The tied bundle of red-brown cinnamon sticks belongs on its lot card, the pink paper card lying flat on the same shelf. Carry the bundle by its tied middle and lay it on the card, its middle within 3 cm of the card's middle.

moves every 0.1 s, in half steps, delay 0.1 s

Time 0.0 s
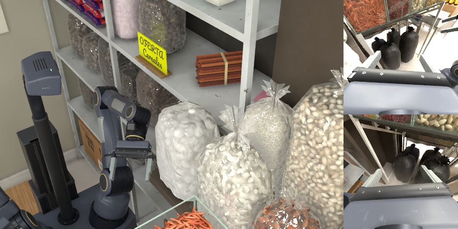C537 R378770434573550454450493414110e300751530 L453754496488545411402507517110e422752612

hold
R500496500 L501496498
R500484500e500484500 L501484498e500484500
R501468498e500466500 L500468500e500466500
R501454498e501454498 L500454500e500456500
R502446501e503454499 L500446500e501454498
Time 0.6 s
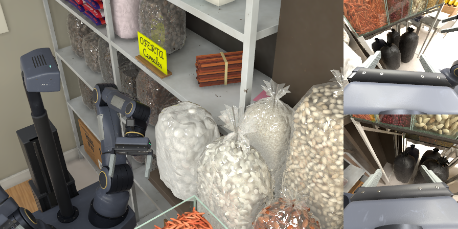C537 R378765434573550454450493414110e300747530 L453749496488544411402507517110e422749612

R502452501e502458501 L501452498e501456498
R501456498e500458500 L503456499e501458498
R499458497e500458500 L501458498e500458500
R501458498e500458500 L500458500e500458500
R500462500e500460500 L500462500e499460502
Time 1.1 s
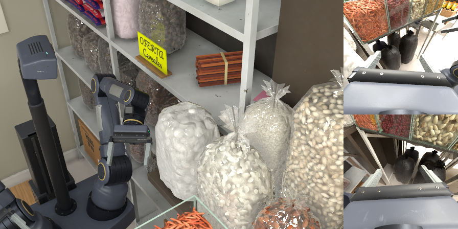C537 R378751434573550454450493413110e301733530 L453736496488545411402507517110e422735611

R500462500e498460499 L500460500e499460502
R501468498e497460501 L501468498e499460502
R501482498e498472499 L501484498e499474502
hold
hold
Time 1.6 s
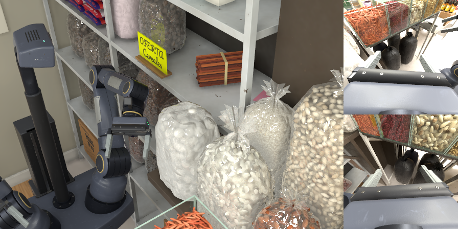C537 R378745434573550454450493413110e300725530 L453729496488545411402507517110e422727612

hold
hold
L489484541499488508500
L480468583497478516500
L487460599498470514500
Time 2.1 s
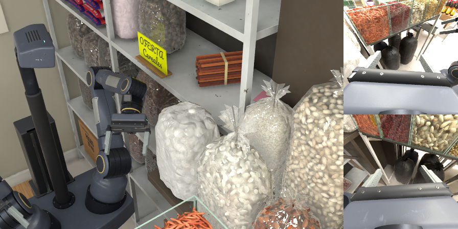C537 R378745434573550454450493413110e300725530 L452727502491543410401503511110e419729613

L509460591500466511500
L535460578500464504500e439522491
L554462568503462499500e455506483
L565466562503462497500
L568466561502460496500
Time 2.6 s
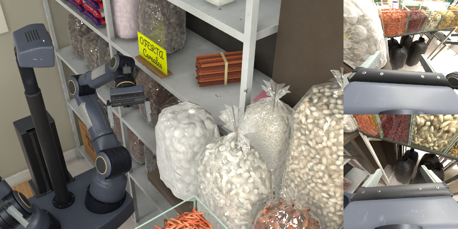C537 R378745434573550454450493413110e300725530 L461716526521543412403498475110e397738613

L568464561500460494500
L565464562502462494500
L567464563502462494500e485480470
L567464563502462494500e489478469
L567464563500462494500e491476466
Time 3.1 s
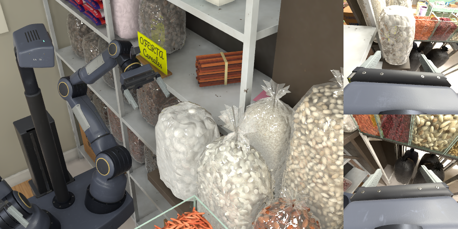C537 R378745434573550454450493413110e300725530 L476707541550542424416502446110e392734606

L566466565500460496500e492472462
L564466564502460496500e497470462
L564464564502462494500
L566466565502462494500
L566470565502462496500
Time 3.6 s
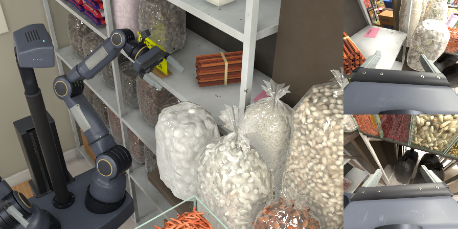C537 R378745434573550454450493414110e300725530 L495697561577540450443507418110e392725594

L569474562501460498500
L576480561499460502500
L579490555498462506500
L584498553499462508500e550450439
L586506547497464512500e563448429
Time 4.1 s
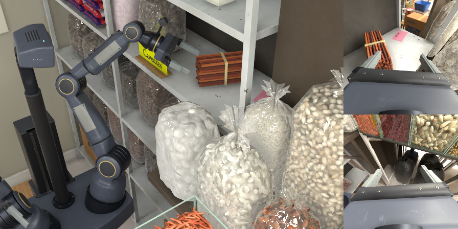C537 R378745434573550454450493414110e300725530 L513693576588542477472505404110e398715584

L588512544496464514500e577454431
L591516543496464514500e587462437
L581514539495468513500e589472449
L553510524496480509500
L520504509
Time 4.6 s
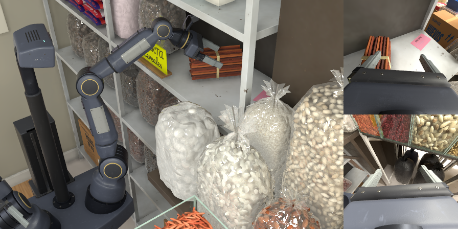C537 R378745434573550454450493414110e300726530 L537697587584554503503500400110e422704566

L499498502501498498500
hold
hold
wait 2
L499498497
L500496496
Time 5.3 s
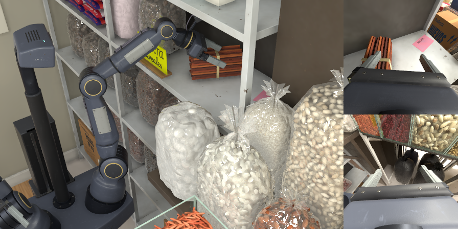C537 R378745434573550454450493413110e300725530 L537696588585553504504500400110e422704566

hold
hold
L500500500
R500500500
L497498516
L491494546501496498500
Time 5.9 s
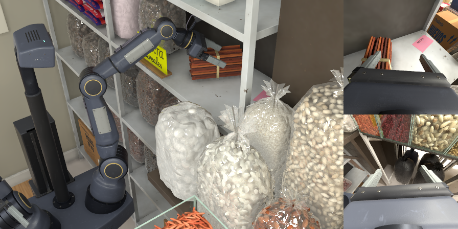C537 R378745434573550454450493413110e300726530 L537696588585553504504500400110e422704566

L487494571500492496500
L487494577500492496500
L495504563500494500500
L509526536501496509500
L515542517500498515500
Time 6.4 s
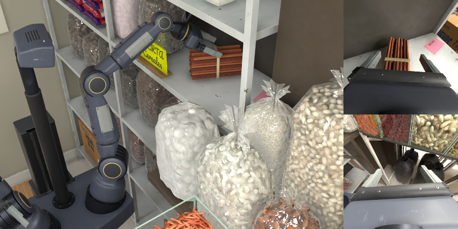C537 R378745434573550454450493413110e300726530 L535697605584553508510500400110e425704568

L507544503499500519500
L500534500497500516500
L498516499
hold
hold
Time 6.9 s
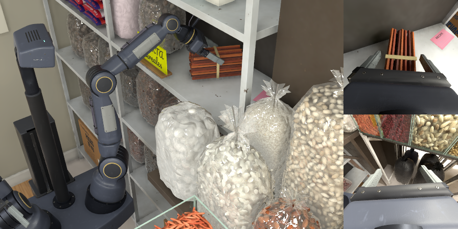C537 R378745434573550454450493413110e300726530 L536704606578562507510500400110e429703568

L499498497500500500460
L500498500500500500460
L500498500500500500460
hold
hold
L499500497500500500462
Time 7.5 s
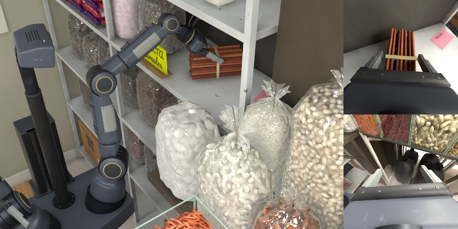C537 R378745434573550454450493413110e300726530 L536704606578562507510500400091e429703568

hold
hold
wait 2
L517486475502514501500
L536474450502530501500
L556474428501536498500
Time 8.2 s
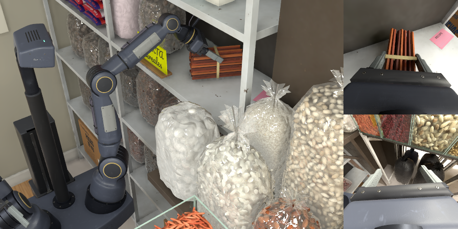C537 R378745434573550454450493413110e300726530 L537704604578562505506500400080e430704569

L563486418499534497500
L564494414501530498500
L565496412501528498500
L566496415501522498500
L567498418500516500500
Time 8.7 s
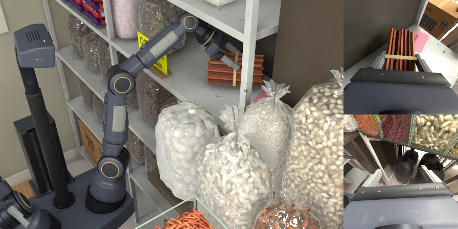C537 R378745434573550454450493413110e300726530 L554701583576562481476500403080e447705570

L568498420498510499500
L569498423
L570496421499504497500
L565496428501504498500
L538498455500504500500
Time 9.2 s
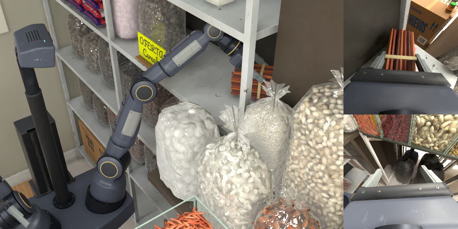C537 R378745434573550454450493413110e300726530 L575701559574562474467500406080e474714563

L511498485
L495492502499500497500
hold
hold
hold
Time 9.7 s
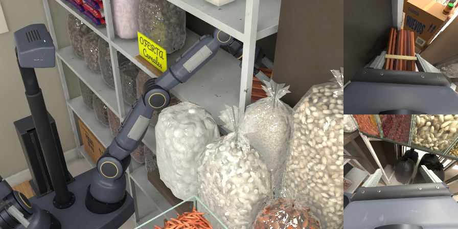C537 R378745434573550454450493413110e300726530 L578701555574562473466500406080e476715562

hold
hold
L495496502
hold
hold
hold
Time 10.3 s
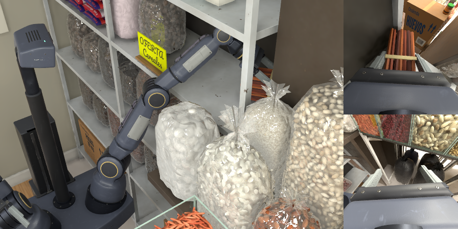C537 R378745434573550454450493413110e300726530 L578701556574562473466500406080e476715562

L502504494
L510510491
L508510492
L503508497
L498502499
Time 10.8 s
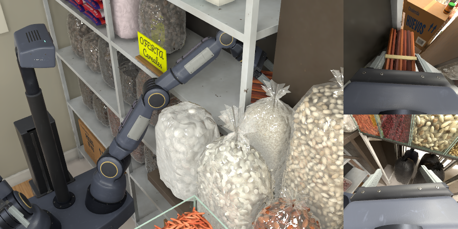C537 R378745434573550454450493413110e300726530 L581704554574562473466500406080e475715562

hold
hold
L498496499
hold
hold
hold
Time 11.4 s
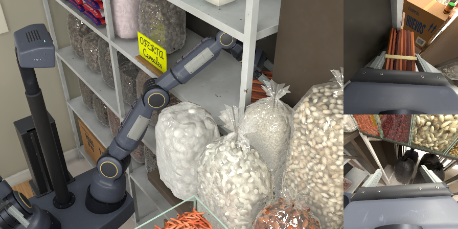C537 R378745434573550454450493413110e300726530 L581704554574562473466500406080e476715562

L496498500500500500530
hold
hold
hold
hold
hold
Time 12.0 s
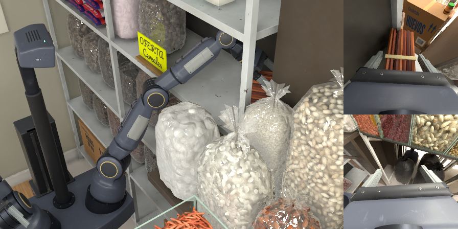C537 R378745434573550454450493413110e300726530 L580704554574562473466500406106e476715562

L498498499501500498500
L488472503497500488500
L473440512490500476500
L444438529491498475500
L422460541493498480500
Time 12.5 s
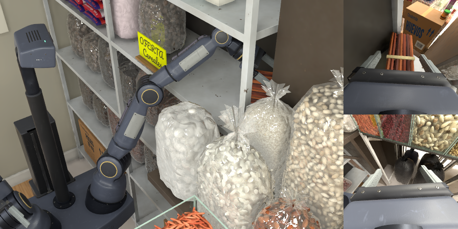C537 R378745434573550454450493413110e300725530 L577696556580552471466500406110e463709565

L406474547494496484500
L408482548495496487500
L436490534497498492500
L475496513
hold
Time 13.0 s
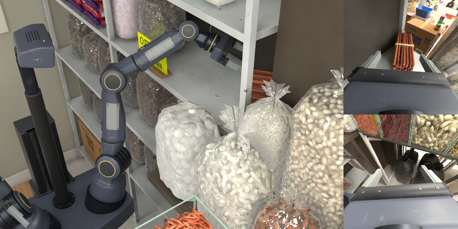C537 R378745434573550454450493414110e300725530 L557691567587540471468500405110e439705575

L503502497
hold
hold
hold
hold
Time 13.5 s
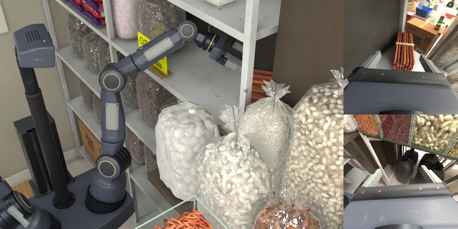C537 R378745434573550454450493413110e300726530 L557691567587541471468500405110e439705574

hold
hold
hold
hold
hold
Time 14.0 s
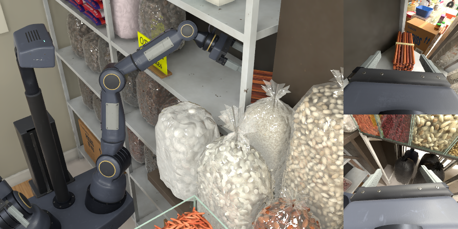C537 R378745434573550454450493413110e300726530 L557691567586541471468500405110e439705574

done
